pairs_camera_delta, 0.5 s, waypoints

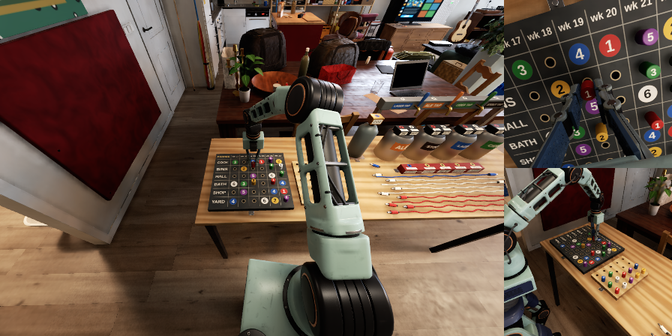R 6 -29 890, 0 65 76, 100 -2 1, 21. Base. Camera 1535, 0 -64 -77

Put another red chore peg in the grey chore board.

position x=-1 y=+5 z=+4 rotation rx=-0.5 ry=-0.3 rz=-0.5 grip=-8 | base forward=+0 left=+0 turn_left=+0.0
